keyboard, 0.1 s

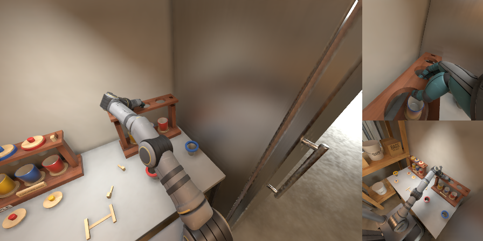R -252 441 668, -20 83 53, 85 -13 52, 29, tips 13 18 104, 20 59 106, 6 59 106. Base. Camera 710, 0 62 78, 100 0 0

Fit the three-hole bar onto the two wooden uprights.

> f2 x15
